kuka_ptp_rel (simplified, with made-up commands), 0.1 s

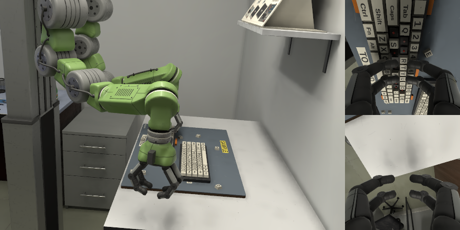R joints 39 -17 78 40 41 -125 21, 407 -474 96, -2 -5 -100, 96 -28 0, 28, tips 18 -22 131, 18 22 131, -18 22 131, -18 -22 131. L joints -6 -18 33 94 62 -138 -118, 407 121 40, 0 -16 -99, 100 0 0, 17, tips 18 17 131, 18 -16 131, -18 -14 130, -18 14 130. Torso joints 808. Base. Camera 459 -1273 575, -2 95 -31, 100 5 7

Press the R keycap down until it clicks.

R: GRIP(27.1)
L: GRIP(14.7)
L: SET_thumb({thumb_x 0.0, thumb_y -2.4, thumb_z 0.0})
L: SET_index({index_x 0.0, index_y 1.6, index_z 0.0})
